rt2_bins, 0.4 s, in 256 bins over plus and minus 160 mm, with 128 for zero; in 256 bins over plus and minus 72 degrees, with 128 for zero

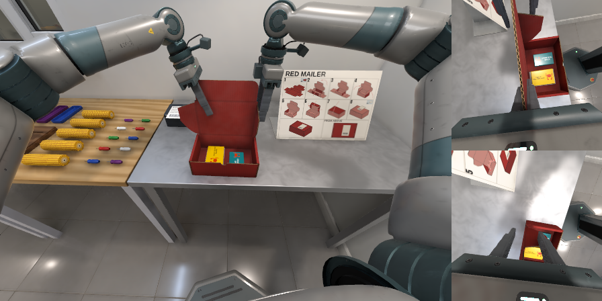R 585 -270 189, 2 3 -100, -96 27 -1, 61. L 644 -93 188, -11 -34 -93, -96 29 0, 3. Base. Camera 135 -22 484, 69 -18 -70, -26 -97 0

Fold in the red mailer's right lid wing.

0 146 159 128 139 125 128 212 128 128 128 128 128 128 254 128 128 128
